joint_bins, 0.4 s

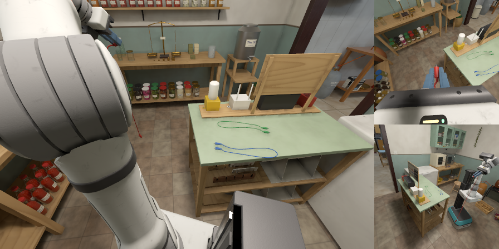R joints 42 0 79 -39 72 55, 337 -427 1373, -5 -75 -66, -100 8 -1, 12. Torso joints 438. Base. Head -75 40. Camera -55 68 1479, 20 -74 -64, -97 -26 0

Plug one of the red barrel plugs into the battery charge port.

128 128 128 128 128 128 0 128 134 128 127 128 128
